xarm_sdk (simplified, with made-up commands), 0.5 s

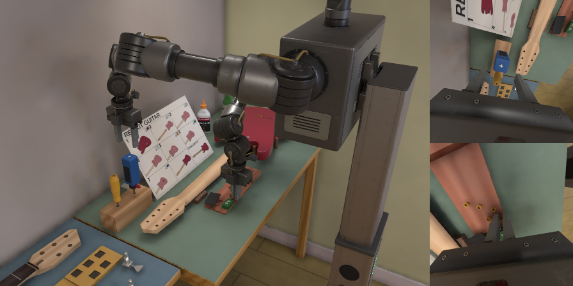R 339 -12 26, 0 0 -100, -99 10 0, 8. L 635 210 286, 0 0 -100, -100 2 0, 60. Base. Camera -228 1084 951, 45 -75 -49, -86 -51 -1
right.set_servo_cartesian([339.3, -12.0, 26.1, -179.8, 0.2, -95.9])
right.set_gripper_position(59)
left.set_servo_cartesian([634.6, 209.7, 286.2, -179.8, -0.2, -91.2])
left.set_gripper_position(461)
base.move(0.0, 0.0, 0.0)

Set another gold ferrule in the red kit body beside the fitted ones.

right.set_servo_cartesian([340.3, -15.9, 46.5, -179.7, 0.2, -95.9])
right.set_gripper_position(0)
